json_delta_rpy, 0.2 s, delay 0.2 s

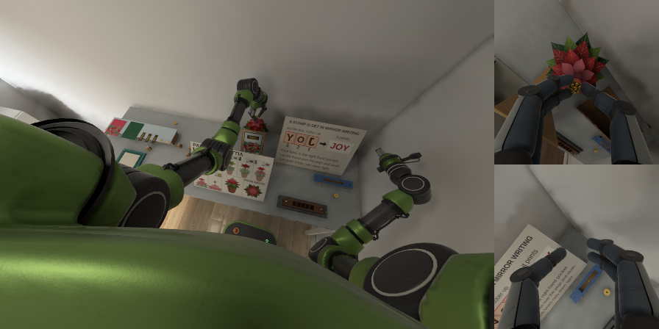R 580 -460 311, 65 -31 -70, -63 -73 -26, 29, tips 0 -24 146, 12 22 147, -12 23 147. L 733 152 222, 1 3 -100, 74 -67 -2, 9, tips 0 13 144, 12 -13 146, -12 -13 146. Base. Camera 93 17 953, 41 13 -90, 29 -96 0

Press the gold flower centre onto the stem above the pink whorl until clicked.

{"left": {"position": {"x": -0.2, "y": -0.4, "z": -1.5}, "rotation": {"roll": 0.0, "pitch": 0.1, "yaw": -1.0}, "grip": 0.00}}
